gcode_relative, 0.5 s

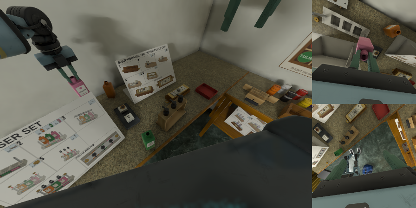R 438 -358 499, 0 0 -100, 0 -100 0, 110. L 629 243 290, 0 0 -100, 56 -83 0, 22. Base. Head -15 50. Camera 147 -20 583, 62 -17 -77, -26 -97 0

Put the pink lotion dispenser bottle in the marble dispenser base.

T2 G91 G1 X-8.3 Y52.5 Z-63.9 A-0.1 B-0.2 C-9.5 S0.0
